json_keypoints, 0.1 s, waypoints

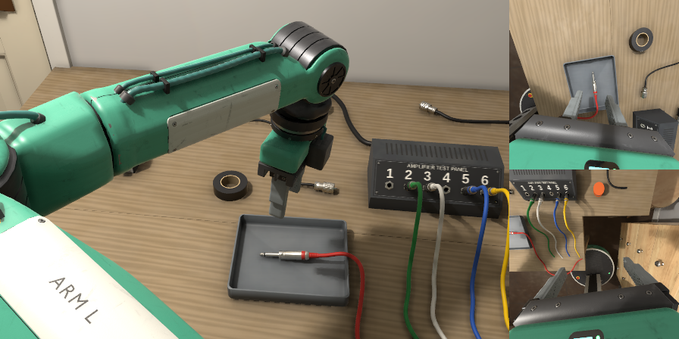R 488 -114 286, 0 0 -100, 0 -100 0, 110. L 590 280 136, 4 9 -100, 89 -45 0, 45. Camera 53 332 638, 76 -1 -65, -3 -100 -2
{"right": {"points": [488.5, -113.3, 406.3, 488.2, -48.5, 286.2, 488.1, -178.5, 286.4]}, "left": {"points": [584.5, 269.6, 255.2, 618.6, 265.2, 135.8, 561.0, 294.5, 135.7]}}

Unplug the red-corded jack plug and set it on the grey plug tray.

{"done": true}
